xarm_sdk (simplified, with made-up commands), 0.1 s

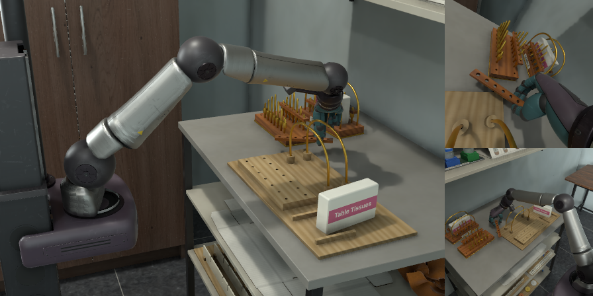R 685 63 48, 0 0 -100, 47 88 0, 14, tips 15 32 124, 23 61 125, 6 60 125, -10 41 57, -22 41 52. Base. Camera -50 -1225 668, 30 86 -41, 94 -33 0
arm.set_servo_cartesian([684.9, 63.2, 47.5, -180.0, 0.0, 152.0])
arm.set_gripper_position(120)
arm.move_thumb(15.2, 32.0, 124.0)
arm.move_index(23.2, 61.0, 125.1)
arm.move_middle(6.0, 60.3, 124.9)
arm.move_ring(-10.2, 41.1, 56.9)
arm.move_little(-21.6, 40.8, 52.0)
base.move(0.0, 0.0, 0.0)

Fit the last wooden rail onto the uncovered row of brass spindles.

arm.set_servo_cartesian([683.5, 67.4, 77.6, -179.9, -0.1, 150.5])
arm.set_gripper_position(3)
arm.move_thumb(16.1, 42.0, 120.9)
arm.move_index(22.5, 55.8, 123.5)
arm.move_middle(5.5, 55.3, 122.8)
arm.move_ring(-10.3, 41.6, 56.4)
arm.move_little(-21.3, 41.2, 51.6)
